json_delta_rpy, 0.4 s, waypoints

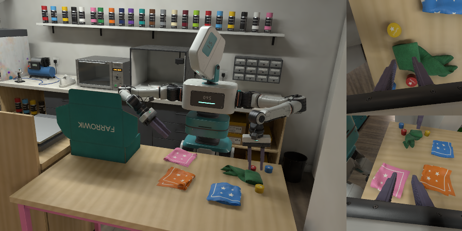R 398 -171 164, -1 76 -64, 100 1 -1, 41. L 456 311 80, 1 10 -99, 3 -99 -10, 44. Base. Camera 1767 224 747, -92 -24 -32, -27 96 4

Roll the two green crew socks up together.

{"right": {"rotation": {"roll": -0.1, "pitch": 0.0, "yaw": 0.0}}, "left": {"position": {"x": -0.4, "y": 21.1, "z": 0.6}, "rotation": {"roll": -10.1, "pitch": -0.1, "yaw": 0.0}}, "base": {"forward": 0.1, "left": 0.0, "turn_left": 0.0}}
